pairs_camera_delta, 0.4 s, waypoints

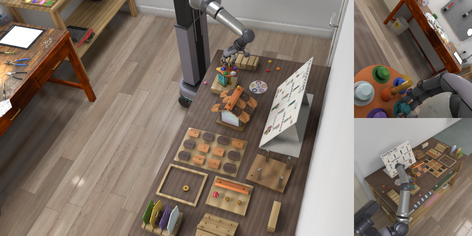R 284 -294 1973, 13 63 77, -98 -2 18, 13, tips 13 25 105, 20 51 106, 5 52 106, -8 36 47. Base. Camera 1527, -13 -63 -77

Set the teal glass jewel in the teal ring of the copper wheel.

position x=-1 y=-3 z=-4 grip=+8 thumb thumb_x=+0 thumb_y=-4 thumb_z=+0 index index_x=+0 index_y=+5 index_z=+0 middle middle_x=+0 middle_y=+5 middle_z=+0 ring ring_x=+0 ring_y=+0 ring_z=+0 | base forward=+0 left=+0 turn_left=+0.0
